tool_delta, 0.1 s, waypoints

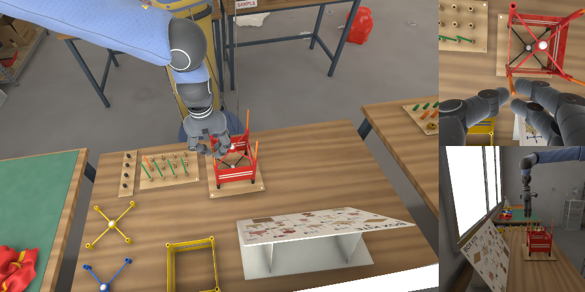R -59 585 421, 6 100 6, 99 -7 12, 3, tips 0 -14 176, 15 13 178, -15 9 177. Base. Camera 869, -5 80 60, 100 7 0

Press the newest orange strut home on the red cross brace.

R500501490500500500510t500495500i500504501m500508501 B500500500
